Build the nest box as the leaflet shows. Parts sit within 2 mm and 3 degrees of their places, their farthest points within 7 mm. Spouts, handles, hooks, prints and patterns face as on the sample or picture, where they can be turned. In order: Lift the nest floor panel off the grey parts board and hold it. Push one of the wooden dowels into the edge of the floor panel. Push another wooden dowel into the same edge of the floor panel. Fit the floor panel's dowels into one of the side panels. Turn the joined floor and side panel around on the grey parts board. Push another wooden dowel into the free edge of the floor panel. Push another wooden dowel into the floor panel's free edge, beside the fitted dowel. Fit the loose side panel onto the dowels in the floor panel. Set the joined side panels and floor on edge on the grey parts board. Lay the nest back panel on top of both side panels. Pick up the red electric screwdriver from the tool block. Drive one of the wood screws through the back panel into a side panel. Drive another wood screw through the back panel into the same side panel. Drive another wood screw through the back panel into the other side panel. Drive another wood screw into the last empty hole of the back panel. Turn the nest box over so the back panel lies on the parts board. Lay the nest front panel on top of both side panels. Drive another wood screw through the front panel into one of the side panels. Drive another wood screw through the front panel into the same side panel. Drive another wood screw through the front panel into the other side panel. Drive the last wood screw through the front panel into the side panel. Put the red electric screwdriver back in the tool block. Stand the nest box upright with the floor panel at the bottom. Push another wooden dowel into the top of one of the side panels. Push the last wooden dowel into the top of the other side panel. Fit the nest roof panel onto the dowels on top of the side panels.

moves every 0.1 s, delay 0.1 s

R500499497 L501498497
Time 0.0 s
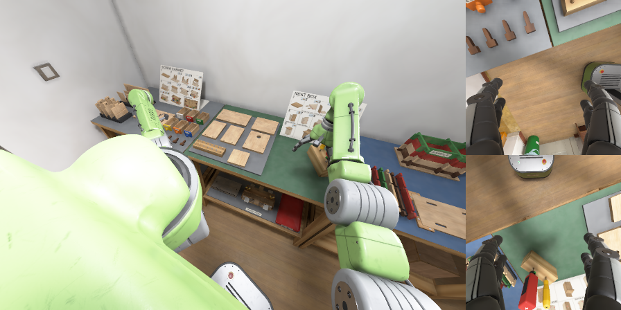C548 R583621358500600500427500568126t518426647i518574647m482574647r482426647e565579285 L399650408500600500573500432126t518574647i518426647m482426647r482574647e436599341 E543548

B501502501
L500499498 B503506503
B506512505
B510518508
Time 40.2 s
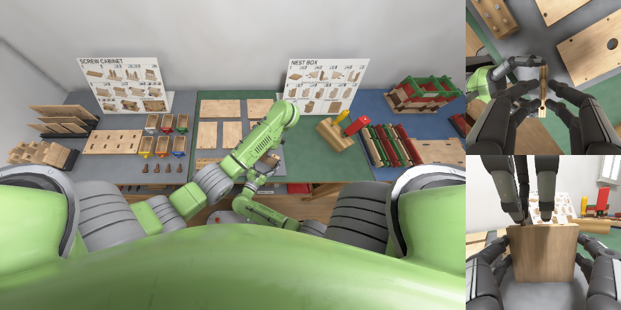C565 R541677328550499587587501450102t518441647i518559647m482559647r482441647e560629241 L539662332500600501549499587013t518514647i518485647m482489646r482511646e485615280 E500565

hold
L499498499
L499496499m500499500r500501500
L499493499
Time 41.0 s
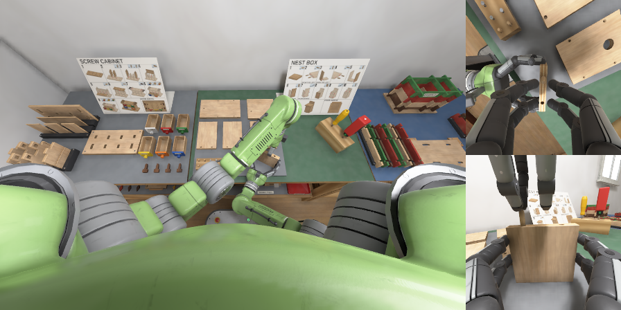C565 R541677328550499587587501450102t518441647i518559647m482559647r482441647e560629241 L540658332500600500549500587013t518515647i518485647m482485646r482515646e485613280 E500565

Rr500572480
L499499499
L499499499
Lt500499500i500501500m500501500r500499500
Lt500495500i500505500m500505500r500495500
hold
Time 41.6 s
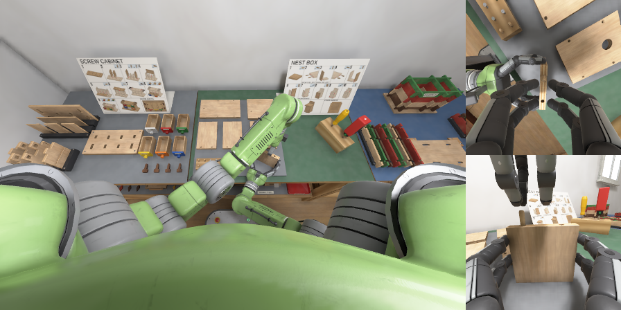C565 R541677328550499587587501450102t518441647i518559647m482559647r482441647e560629241 L540656332500600500549500587013t518515647i518485647m482485646r482515646e485612280 E500565

Lt500495500i500505500m500505500r500495500
Lt500495500i500505500m500505500r500495500
Lt500495500i500505500m500505500r500495500
Lt500495500i500505500m500505500r500495500
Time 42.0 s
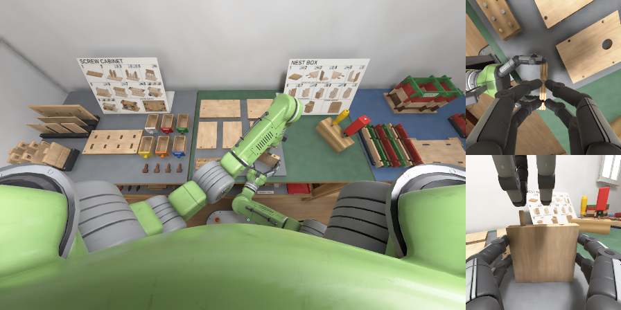C565 R541677328550499587587501450102t518441647i518559647m482559647r482441647e560629241 L540656332500600500549500587002t518509647i518491647m482491647r482509647e485612280 E500565

L499500499t500493497i500510496m500509496r500491496
Lt500482490i500526485m500525486r500475486
L499500499500499499500t500489494i500517491m500516492r500484492
L500500499t500496498i500506497m500505498r500495498
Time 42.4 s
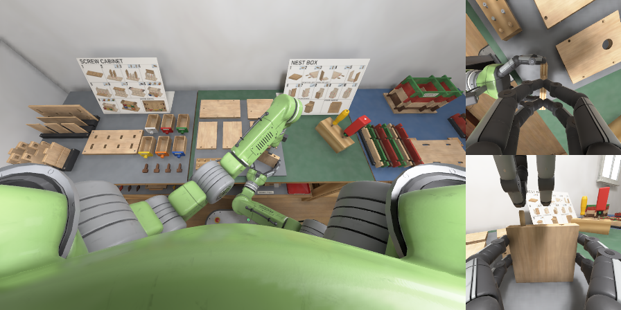C565 R541677328550499587587501450102t518441647i518559647m482559647r482441647e560629241 L540657332500600500549500587000t518505646i518494647m482494646r482505646e485612280 E500565

L499502499t500498499i500505498m500504498r500496498
L499504499m500504498r500496498
L499507499
L499509499
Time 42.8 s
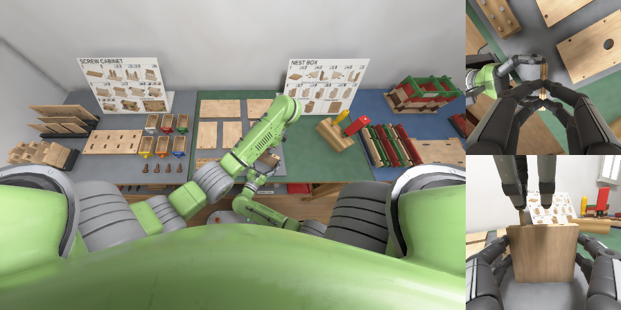C565 R541677328550499587587501450102t518441647i518559647m482559647r482441647e560629241 L540658332500600500548500588000t518506646i518493647m482494646r482506646e485613280 E500565

L499510499t500495498i500508497m500507497r500493497
L498512499i500509496m500508496r500492496
L498513499t500495498m500509496r500491496
L498515498
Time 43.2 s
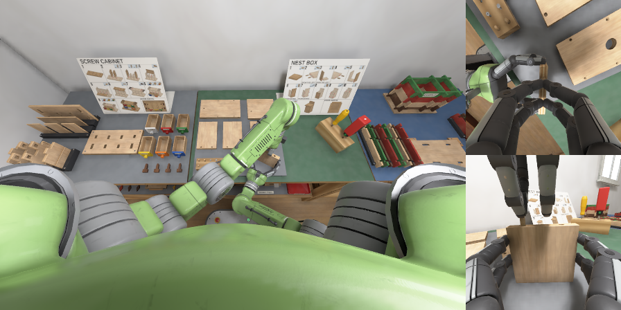C565 R541677329550500587587501450102t518441647i518559647m482559647r482441647e560629241 L540661332500600500548499588000t518504646i518494646m482494646r482506646e485615280 E500565

L498516498
L497518498
L496518498
L496520497
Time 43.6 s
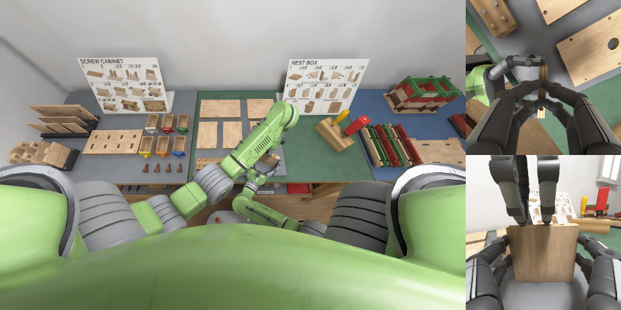C565 R542677329550500587587501450102t518440647i518558647m482559647r482441647e560629242 L540663333501600501548498588000t518502644i518492646m482494646r482506646e485616280 E500565

R499499500500499500500 L496521498
hold
hold
hold
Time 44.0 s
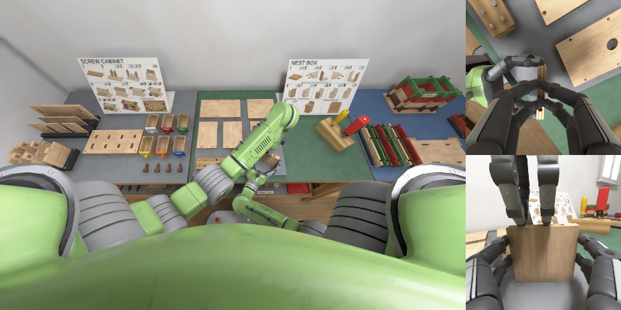C565 R542678329549499587587501451102t518440647i518559647m482559647r482441647e560629242 L540664333500600502548498588000t518500642i518489647m482494646r482506646e485617281 E500565

L496517497i500510497m500506498r500494498
L496514497t500500501i500503500m500501500r500499500
L497508498t500501500i500499500m500499500r500501500
L497502498499500499500t500502500i500499500m500499500r500501500
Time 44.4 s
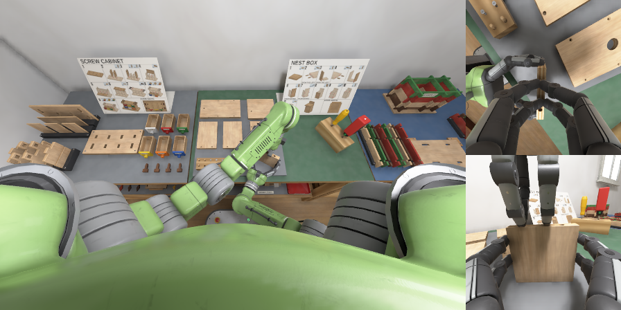C565 R542677329549499587587501451102t518441647i518559647m482559647r482441647e560629242 L540664333500600502548498588000t518500643i518489647m482494646r482506646e485616281 E500565

L494495498500501499500t500503500i500498499m500498499r500502499
L489489497500502499500t500503501i500498500m500497500r500503500
L479488495500504499500t500509502i500494500m500492500r500508500
L469493493500507500500t500511503i500496500m500492501r500508501
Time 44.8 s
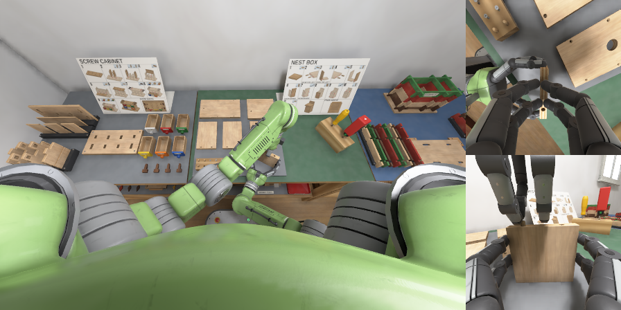C565 R541677328549500587587501451102t518441647i518559647m482559647r482441647e560629240 L538661332500600502550498587001t518503643i518486647m482492646r482508646e483616278 E500565

L460499492500510500500t500511502
L455504491500511500500t500507502
L453508491499511500500m500498500r500502500
L452509491499512501500
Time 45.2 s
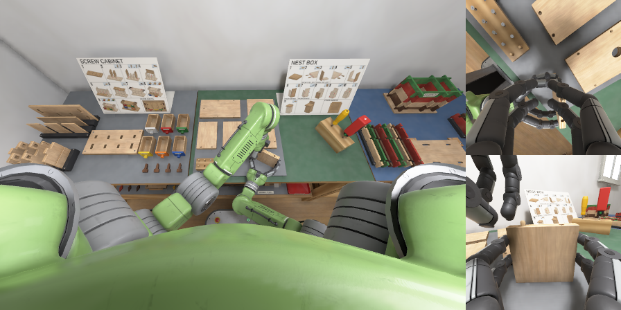C565 R541677329549500587587501451102t518441647i518559647m482559647r482441647e560629241 L522661329502600502561497579016t518515646i518483647m482484647r482516647e472619272 E500565

L452510490500512501500
L452511490500511501500
L452511490499511501500
L453510490499512501500
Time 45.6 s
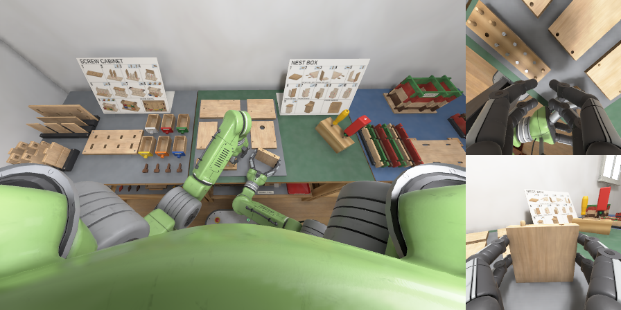C565 R541677329549500587587501451102t518441647i518559647m482559647r482441647e560629241 L502665325502600501574498568018t518516646i518483647m482483647r482517647e460621262 E500565

L453510491500512501500
L453511491500512502500
L453511491500511502500i500501500
L454511491499511501500
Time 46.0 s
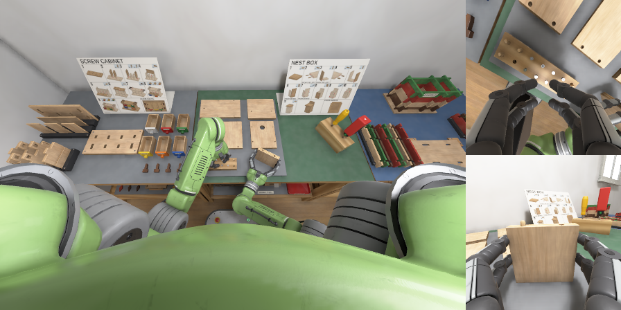C565 R541677329549500587587501451102t518441647i518559647m482559647r482441647e560629241 L481669321501600500585499553018t518516646i518483647m482483647r482517647e452622251 E500565

L457511491499510501500
L463512492500509501500
L473512495500507501500
L483511497500504501500
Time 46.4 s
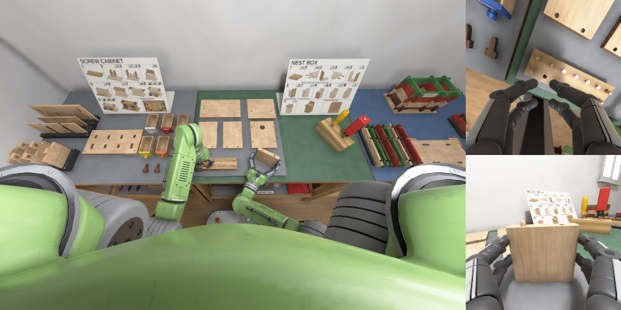C565 R541677329549500587587501451102t518441647i518559647m482559647r482441647e560629241 L463674318501600499592499540017t518516646i518483647m482483647r482517647e450622243 E500565

L492509498500502501500
L497506499
hold
hold
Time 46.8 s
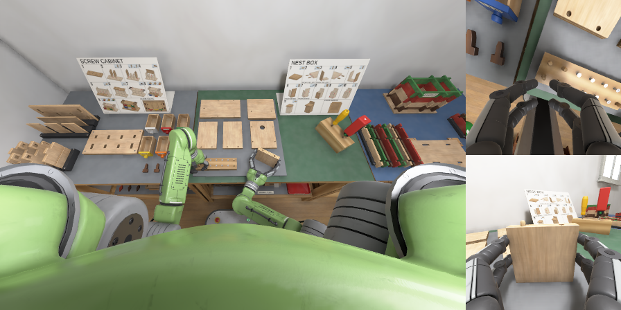C565 R541677329549500587587501451102t518441647i518559647m482559647r482441647e560629241 L458678317501600499593500536017t518516646i518483647m482483647r482517647e450623241 E500565

hold
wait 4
L501501500
hold
L501500500
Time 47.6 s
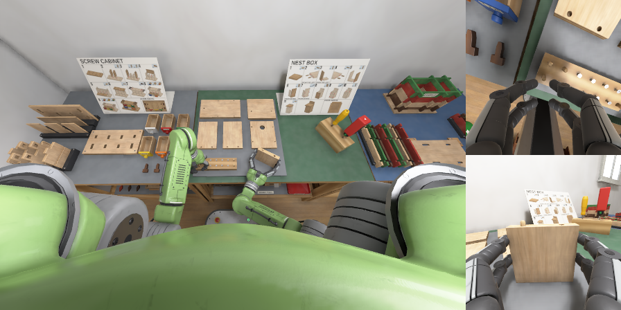C565 R541677329549500587587501451102t518441647i518559647m482559647r482441647e560629241 L458679317500600499593500536017t518516646i518483647m482483647r482517647e450623241 E500565

hold
hold
L500502499
L500504499
L500506499501500500500
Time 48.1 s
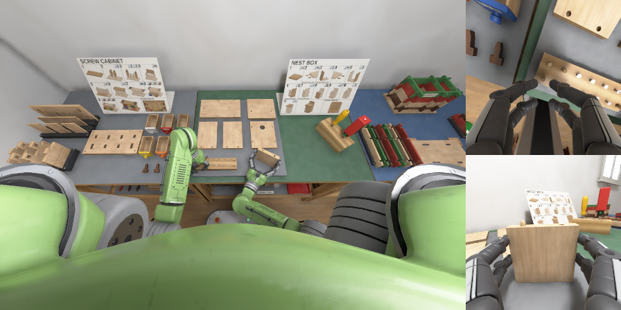C565 R541677329549500587587501451102t518441647i518559647m482559647r482441647e560629241 L458679317500600499593500536017t518516646i518483647m482483647r482517647e450623241 E500565

L500508499
L500508499
L499506500
L499504500
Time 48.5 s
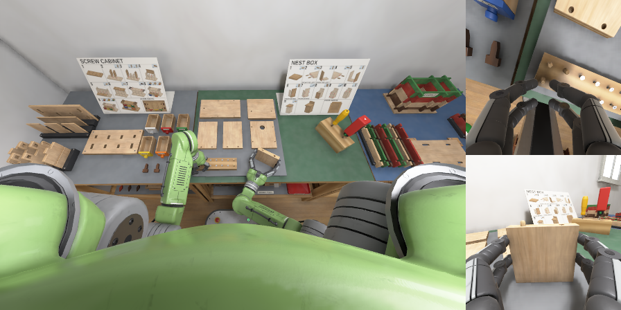C565 R541677329549500587587501451102t518441647i518559647m482559647r482441647e560629241 L458682317500600500593500536017t518516646i518483647m482483647r482517647e450624241 E500565

L500502499
L500501499
hold
hold
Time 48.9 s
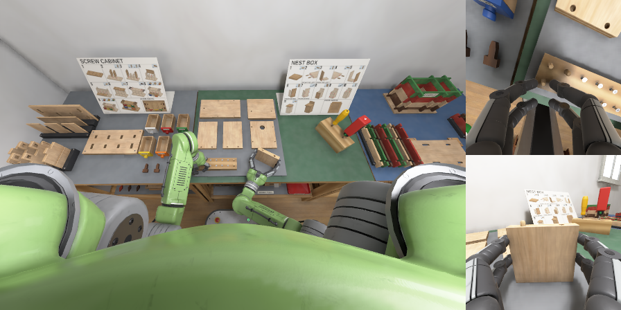C565 R541677329549500587587501451102t518441647i518559647m482559647r482441647e560629241 L458684317500600500593500536017t518516646i518483647m482483647r482517647e450625240 E500565

hold
Lt500495500i500506500m500506500r500494500
hold
Lt500495500i500506500
Lt500495500i500506500m500506500r500494500
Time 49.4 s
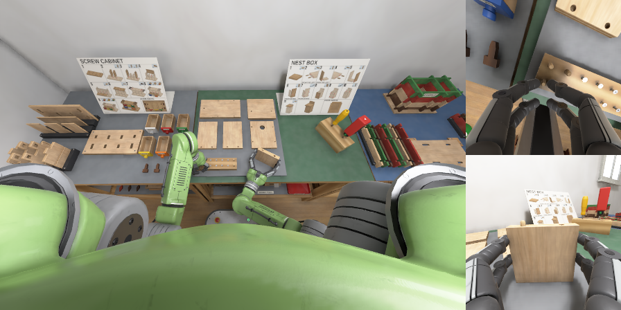C565 R541677329549500587587501451102t518441647i518559647m482559647r482441647e560629241 L458684317500600500593500536008t518512646i518488647m482487647r482513647e450625240 E500565

Lt500495500i500506500m500506500r500494500
Lt500501500i500501499m500506500r500494500
Lt500498499i500505498m500502499r500498499
Lt500494497i500510495m500506496r500494496
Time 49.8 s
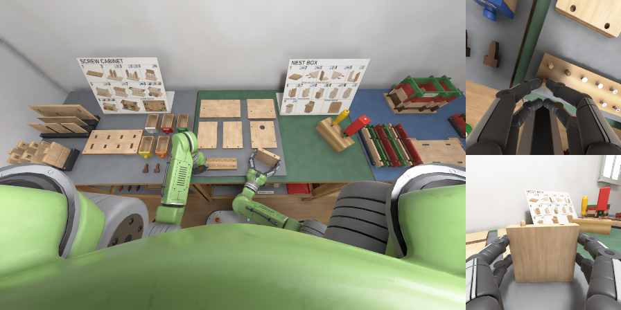C565 R541677329549500587587501451102t518441647i518559647m482559647r482441647e560629241 L458684317500600500593500536005t518511647i518490648m482493647r482507647e450625241 E500565

Lt500491496i500512495m500509495r500491495
hold
hold
hold
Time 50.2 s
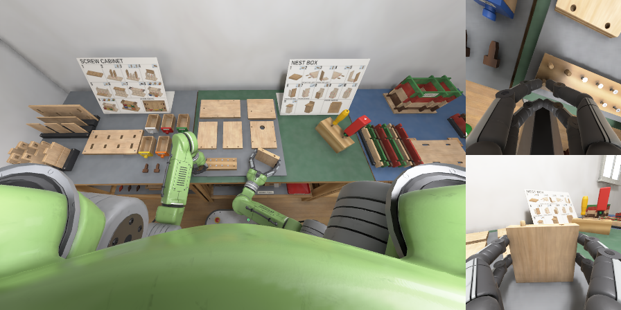C565 R541677329549500587587501451102t518441647i518559647m482559647r482441647e560629241 L458684317500600500593500536003t518510646i518491647m482494646r482506646e450625240 E500565

L500498499
L501495499
L502491500
L504488500
L511484501500498500500
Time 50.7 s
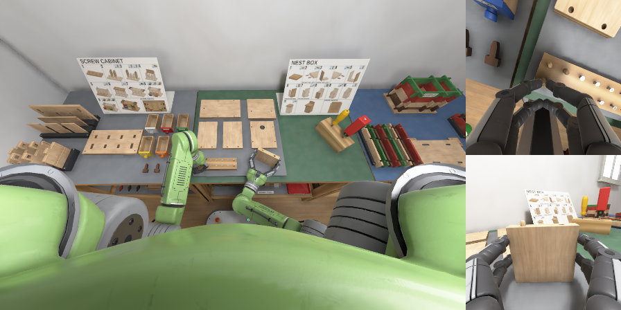C565 R541677329549500587587501451102t518441647i518559647m482559647r482441647e560629241 L458682317500600500593500536003t518510646i518491647m482494646r482506646e450624241 E500565

L521481501500496500500
L531481502500494500500
L539482502500492500500
L545483502500490500500
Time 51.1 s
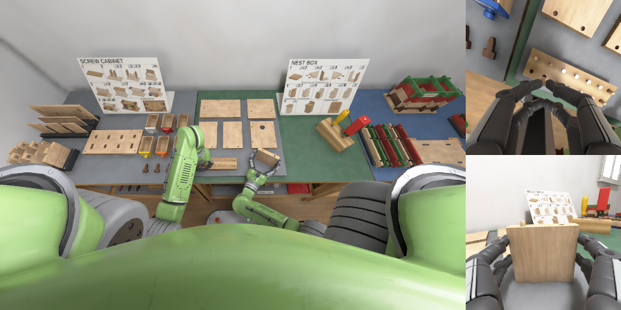C565 R541677329549499587587501451102t518441647i518559647m482559647r482441647e560629241 L467674318500600500591500541003t518510646i518491647m482494646r482506646e450622243 E500565

L548483502499490500500
L549484502499490499500
L549484503500490499500
L548484503500490499500
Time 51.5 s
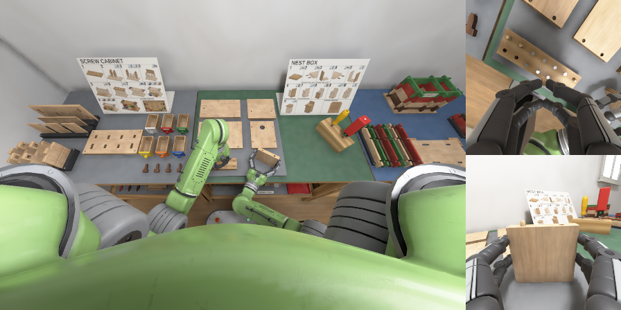C565 R541677329549500587587501451102t518441647i518559647m482559647r482441647e560629241 L487667319499600500584501554003t518510646i518491647m482494646r482506646e453621252 E500565

Rt500547494i500433483r500573480 L548484503500490499500
L548484503500490499500
L549484503500490499500
L549485503500490499500
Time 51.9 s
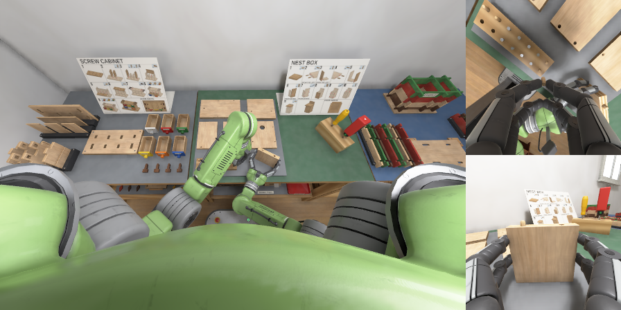C565 R541677329549500587587501451102t518441647i518559647m482559647r482441647e560629241 L509660321499600500575501567003t518510646i518491647m482494646r482506646e463619263 E500565

L548487502500490499500
L548489502500490499500
L548491503501490499500
L546494503501490499500
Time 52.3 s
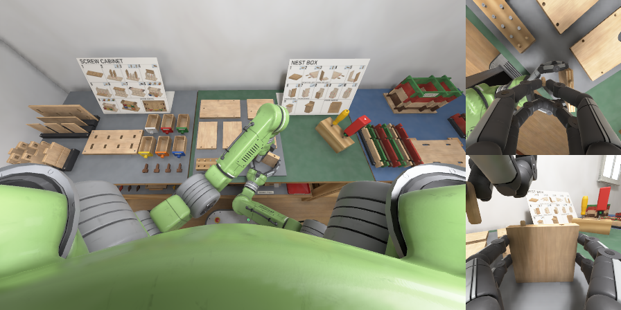C565 R541677329549500587587501451102t518441647i518559647m482559647r482441647e560629241 L530655322499600499563501577003t518510646i518491647m482494646r482506646e477614272 E500565

L543496502501490499500
L535498502500492499500
L525500501500495499500
L514502501501497499500
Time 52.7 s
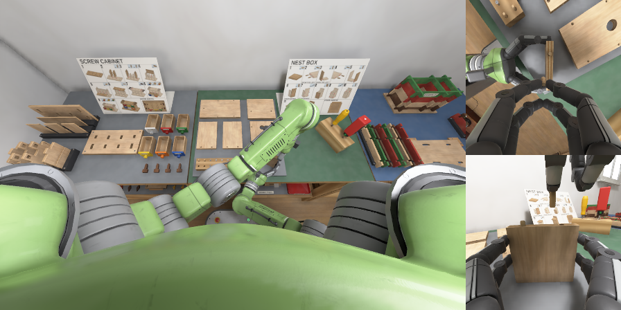C565 R541677329549500587587501451102t518441647i518559647m482559647r482441647e560629241 L549653324499600500552501586003t518510646i518491647m482494646r482506646e491611278 E500565

L505503500
L500502499
L499500499500500499500
hold
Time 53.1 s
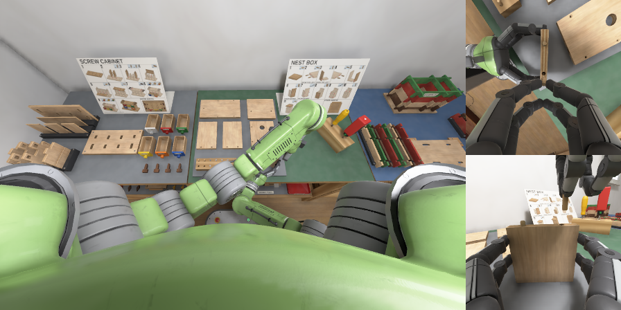C565 R541677329549500587587501451102t518441647i518559647m482559647r482441647e560629241 L553654324499600500549500587003t518510646i518491647m482494646r482506646e494611279 E500565

hold
hold
hold
L498499499
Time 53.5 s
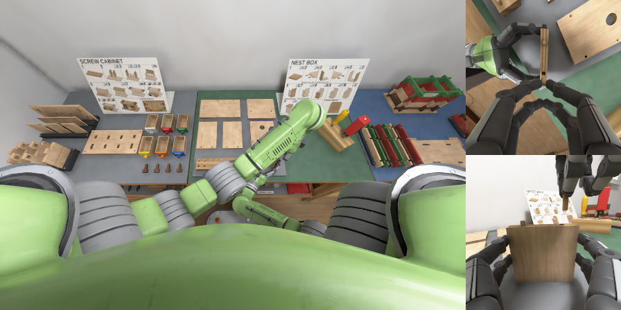C565 R541677329549500587587501451102t518441647i518559647m482559647r482441647e560629241 L554654324500600500549500587003t518510646i518491647m482494646r482506646e494611280 E500565

L497499498
hold
hold
L499499499
hold
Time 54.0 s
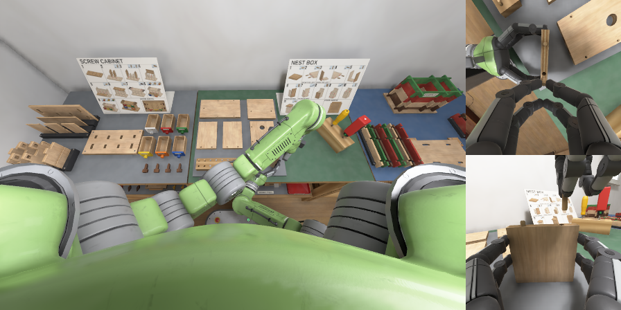C565 R541677329549500587587501451102t518441647i518559647m482559647r482441647e560629241 L553654324500600500549500587003t518510646i518491647m482494646r482506646e494611279 E500565

hold
L498502499501500499500
L498505499502500499500
L498508499503500499500
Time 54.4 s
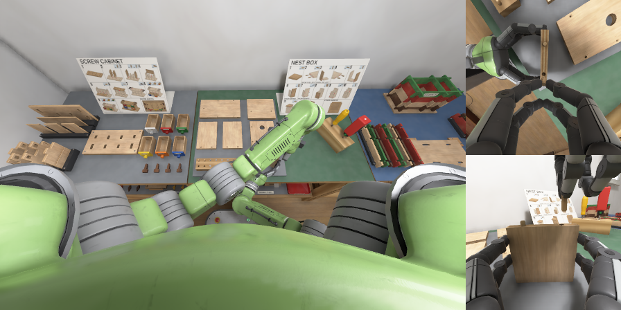C565 R541677329549500587587501451102t518441647i518559647m482559647r482441647e560629241 L553655324500600501549499587003t518510646i518491647m482494646r482506646e493612279 E500565

L498509499503499498500
L498509499502499498500
L498507499502500499500
L499505499
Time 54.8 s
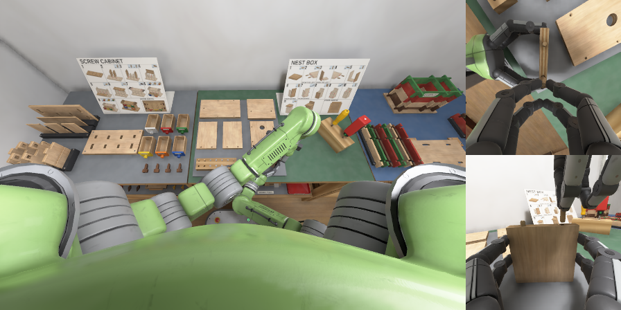C565 R541677329549500587587501451102t518441647i518559647m482559647r482441647e560629241 L553659324502600504549495587003t518510646i518491647m482494646r482506646e491616278 E500565

L499504499
L499503499
L499504499
L499504499
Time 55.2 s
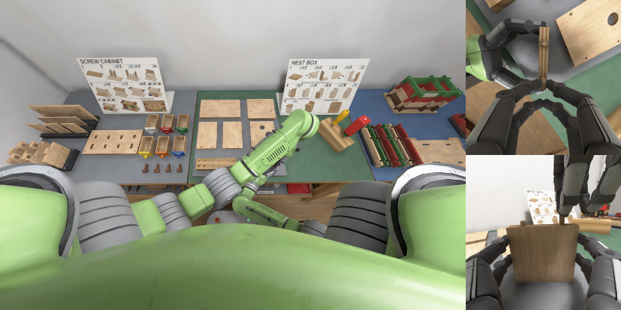C565 R541677329549500587587501451102t518441647i518559647m482559647r482441647e560629241 L553661324502600505549494587003t518510646i518491647m482494646r482506646e491617277 E500565

L499503499
hold
hold
hold
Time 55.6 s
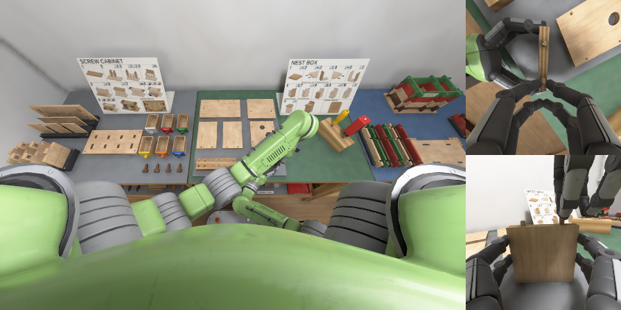C565 R541677329549500587587501451102t518441647i518559647m482559647r482441647e560629241 L553661325502600505549494587003t518510646i518491647m482494646r482506646e491617277 E500565

L499499499
hold
hold
hold
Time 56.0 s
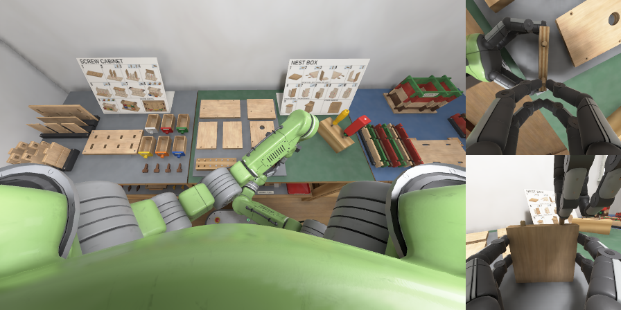C565 R541677329549500587587501451102t518441647i518559647m482559647r482441647e560629241 L553661324502600505549494587003t518510646i518491647m482494646r482506646e491617277 E500565

hold
hold
hold
hold
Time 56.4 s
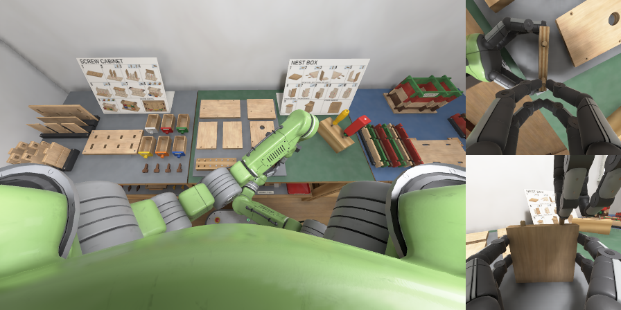C565 R541677329549500587587501451102t518441647i518559647m482559647r482441647e560629241 L553661324502600505549494587003t518510646i518491647m482494646r482506646e491617277 E500565

Li500510496m500507497r500493497
Lt500496499i500505499m500503499r500497499
L499501499t500501500i500500501m500499500r500501500
Li500499500m500498500r500502500
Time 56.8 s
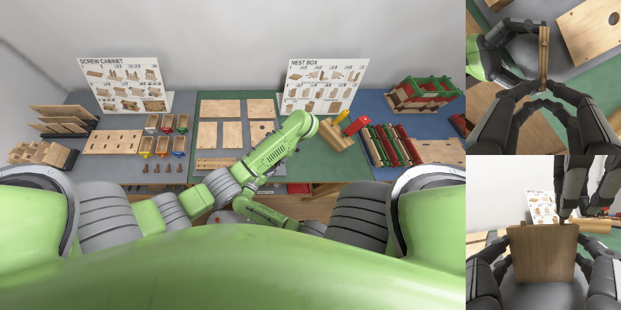C565 R541677329549500587587501451102t518441647i518559647m482559647r482441647e560629241 L553661324502600505549494587004t518510646i518490647m482494646r482506646e491617277 E500565

L499501498t500502500i500499499m500497500r500503500
Lt500502500i500498499m500497500r500503500
Lt500503500i500497500m500496500r500504500
Lt500503500i500496500
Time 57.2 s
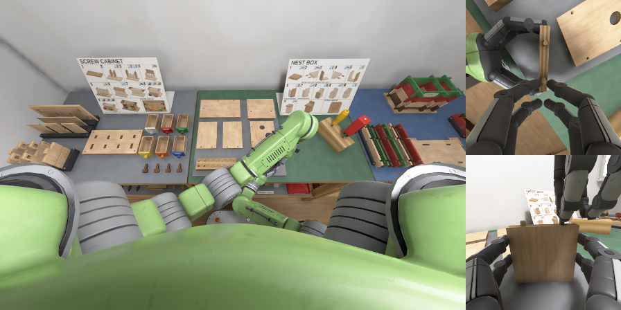C565 R541677329549500587587501451102t518441647i518559647m482559647r482441647e560629241 L553662324502600505549494587008t518513647i518488647m482491646r482509646e491617277 E500565

Lt500502500m500496500r500504500
hold
Lm500497501r500503501
L498498499
L498497499
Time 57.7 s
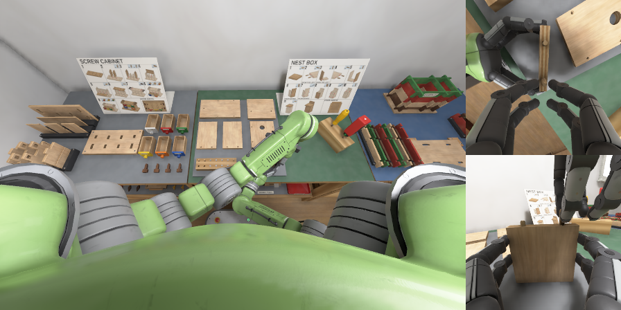C565 R541677329549500587587501451102t518441647i518559647m482559647r482441647e560629241 L553662324502600505549494587014t518515647i518485647m482486646r482514646e491617277 E500565

L499493500498500501500
L499489500497500501500
L499488500497500501500
L499490499497500501500
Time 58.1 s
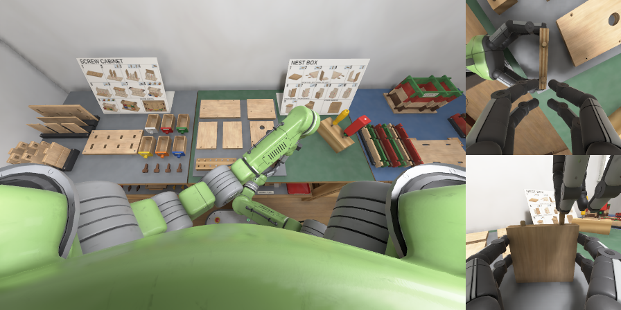C565 R541677329549500587587501451102t518441647i518559647m482559647r482441647e560629241 L553659325501600502549498587014t518515647i518485647m482485647r482515647e492615278 E500565

L500493499
L499497499500500501500
hold
hold
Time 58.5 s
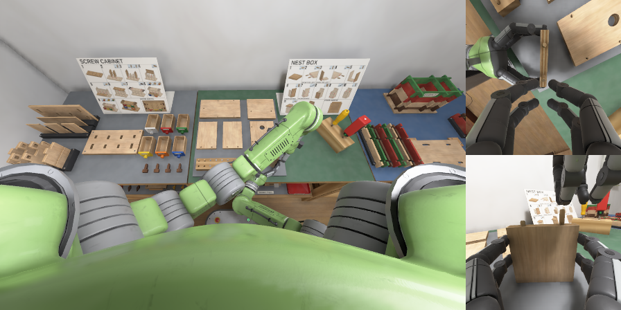C565 R541677329549500587587501451102t518441647i518559647m482559647r482441647e560629241 L553656325500600500549500587014t518515647i518485647m482485647r482515647e493613279 E500565

Lt500499500i500501500m500501500r500499500
Lt500495500i500506500m500505500r500495500
hold
L499500499t500495500i500506500m500505500r500495500
Lt500495500i500506500m500506500r500494500
